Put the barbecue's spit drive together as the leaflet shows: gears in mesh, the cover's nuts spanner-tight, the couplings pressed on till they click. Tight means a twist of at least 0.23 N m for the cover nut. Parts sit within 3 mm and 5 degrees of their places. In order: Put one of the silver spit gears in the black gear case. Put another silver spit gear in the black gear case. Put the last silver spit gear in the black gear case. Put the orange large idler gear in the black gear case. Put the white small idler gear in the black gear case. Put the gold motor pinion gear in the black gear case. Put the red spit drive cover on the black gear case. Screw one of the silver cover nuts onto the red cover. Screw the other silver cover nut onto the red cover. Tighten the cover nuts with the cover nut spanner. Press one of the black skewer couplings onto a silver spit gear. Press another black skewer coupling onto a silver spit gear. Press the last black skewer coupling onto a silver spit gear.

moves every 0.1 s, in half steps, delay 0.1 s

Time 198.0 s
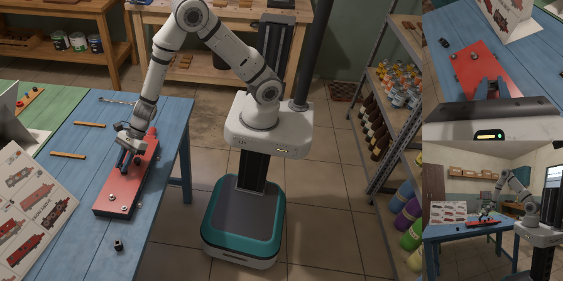C544 R420707427459574447421500561021e486581469

hold
hold
hold
hold
R500500500
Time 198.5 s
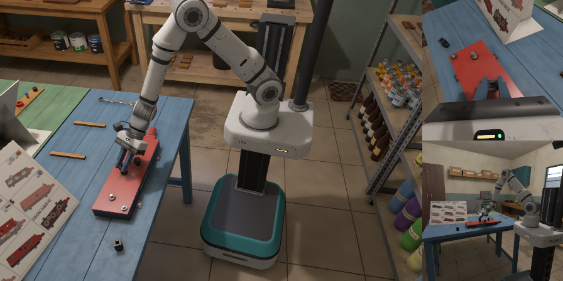C544 R420707427459574447421500561021e486581469

hold
hold
hold
R500500500500500500514
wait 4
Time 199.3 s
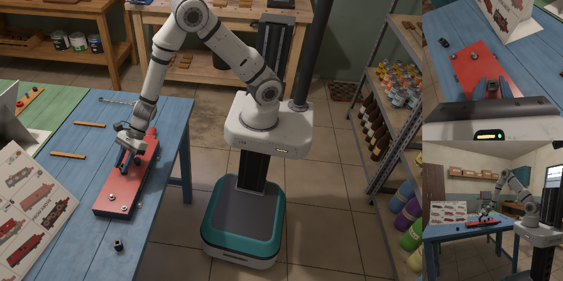C544 R420707427459574447421500561035e486581469

R498484499
R500464496503498499508
R504454474503490499500
R508458446503478499500
